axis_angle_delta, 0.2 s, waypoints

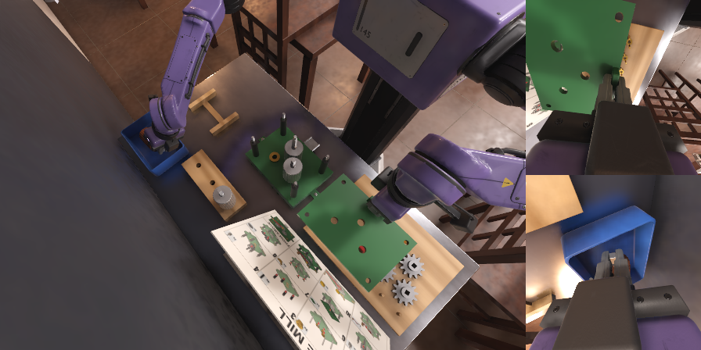R 710 -245 55, 37 -30 -88, 93 9 36, 9. L 396 274 212, 0 0 -100, -100 -6 0, 10. Base. Camera 633 249 736, -16 -32 -93, -80 59 -6

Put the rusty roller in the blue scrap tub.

right position: -0.1 -0.1 0.3; rotation: -0.59 -0.80 0.02 0.7; gripper: 0.0
left position: 0.0 -0.1 0.3; rotation: 0.14 -0.99 0.00 0.8; gripper: 0.0
base: 0.0 0.0 0.0
